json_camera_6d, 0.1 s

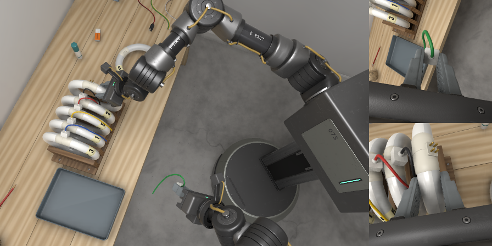R -287 -111 983, -73 0 68, 29 -90 32, 29. L -11 184 788, -55 -22 81, 74 33 59, 20. Camera 1141, 9 -31 -95
{"right": {"position": [-0.287, -0.111, 0.983], "rotation": [-0.614, -0.436, -0.658, 0.295, -0.900, 0.321], "gripper": 0.029}, "left": {"position": [-0.011, 0.184, 0.788], "rotation": [0.393, -0.919, 0.017, 0.740, 0.327, 0.587], "gripper": 0.020}}

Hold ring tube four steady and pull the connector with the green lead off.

{"right": {"position": [-0.296, -0.109, 0.999], "rotation": [-0.616, -0.437, -0.655, 0.298, -0.899, 0.320], "gripper": 0.000}, "left": {"position": [-0.011, 0.185, 0.788], "rotation": [0.393, -0.919, 0.016, 0.740, 0.327, 0.588], "gripper": 0.000}}
